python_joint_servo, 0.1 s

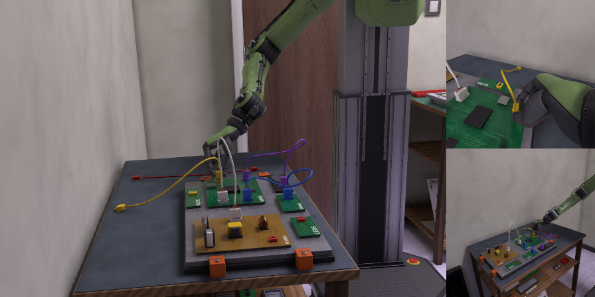R joints -15 47 77 -44 118, 383 -596 841, 45 -2 -90, 2 -100 4, 6, tips 19 31 124, 23 59 126, 6 45 63, -10 44 56. Torso joints 822. Base. Camera 1671 -613 1271, -96 3 -27, 4 100 -5
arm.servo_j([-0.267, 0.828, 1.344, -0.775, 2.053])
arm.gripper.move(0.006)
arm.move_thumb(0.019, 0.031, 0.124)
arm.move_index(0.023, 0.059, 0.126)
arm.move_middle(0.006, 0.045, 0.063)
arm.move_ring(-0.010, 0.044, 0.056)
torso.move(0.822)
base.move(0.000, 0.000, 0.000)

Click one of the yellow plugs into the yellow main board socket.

arm.servo_j([-0.252, 0.821, 1.330, -0.778, 2.051])
arm.gripper.move(0.000)
arm.move_thumb(0.023, 0.054, 0.116)
arm.move_index(0.020, 0.036, 0.115)
arm.move_ring(-0.010, 0.043, 0.056)
